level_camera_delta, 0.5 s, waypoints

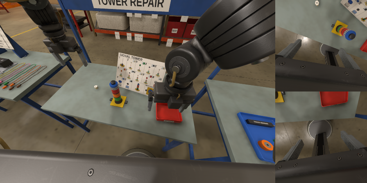R 107 318 171, 0 100 0, 100 0 -5, 110. L -330 280 412, 0 100 0, 100 0 -5, 110. Base. Camera 665, 0 78 63, 100 0 0

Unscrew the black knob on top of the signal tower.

R502500500 L502500501500500500500 B500500527
